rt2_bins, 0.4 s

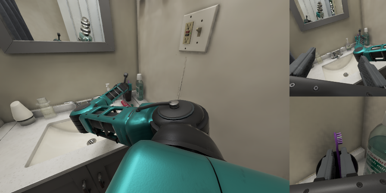R 438 -758 951, 28 -92 -27, -95 -30 2, 17. L 333 11 1209, 41 -91 -7, -84 -35 -41, 94. Camera 69 -87 1243, 28 -84 -46, -95 -31 0

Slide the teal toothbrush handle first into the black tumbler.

0 125 137 135 130 128 130 220 128 128 128 128 128 128 0
